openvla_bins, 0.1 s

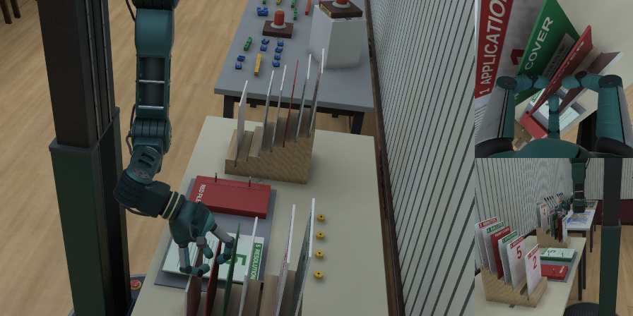R -49 223 1250, 40 79 47, -90 26 34, 25, tips 0 -17 141, 20 12 137, -20 11 137. Base. Camera 1900, 6 -82 -57

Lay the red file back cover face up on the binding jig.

128 129 128 128 128 128 45 128 130 127 128 128 128 128 128 128 128 128 128
